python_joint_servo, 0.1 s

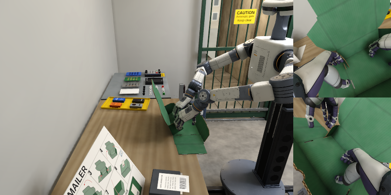R joints 60 18 -81 88 37 -55 53, 574 61 869, -3 14 -99, 90 43 4, 54, tips 15 12 124, 21 81 125, 4 81 125, -13 81 122, -27 84 109. L joints 91 54 -112 100 66 -40 64, 586 222 926, -11 -25 -96, -99 1 11, 64, tips 15 -7 124, 21 -85 125, 4 -87 125, -12 -88 122, -28 -90 109. Torso joints 742. Base. Camera 787 1167 1528, 1 -91 -42, -100 0 -3
right.servo_j([1.041, 0.322, -1.418, 1.531, 0.642, -0.956, 0.928])
right.gripper.move(0.054)
right.move_thumb(0.015, 0.012, 0.124)
right.move_index(0.021, 0.081, 0.125)
right.move_middle(0.004, 0.081, 0.125)
right.move_ring(-0.013, 0.081, 0.122)
right.move_little(-0.027, 0.084, 0.109)
left.servo_j([1.584, 0.937, -1.957, 1.739, 1.153, -0.695, 1.117])
left.gripper.move(0.064)
left.move_thumb(0.015, -0.007, 0.124)
left.move_index(0.021, -0.085, 0.125)
left.move_middle(0.004, -0.087, 0.125)
left.move_ring(-0.012, -0.088, 0.122)
left.move_little(-0.028, -0.090, 0.109)
torso.move(0.742)
base.move(0.000, 0.000, 0.000)

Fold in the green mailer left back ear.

right.servo_j([1.035, 0.324, -1.425, 1.526, 0.633, -0.944, 0.934])
right.gripper.move(0.055)
right.move_thumb(0.016, 0.012, 0.125)
right.move_index(0.021, 0.082, 0.125)
right.move_middle(0.004, 0.082, 0.125)
right.move_little(-0.027, 0.083, 0.109)
left.servo_j([1.596, 0.847, -1.982, 1.723, 1.010, -0.725, 1.268])
left.gripper.move(0.065)
left.move_thumb(0.015, -0.006, 0.124)
left.move_ring(-0.013, -0.087, 0.122)
torso.move(0.739)
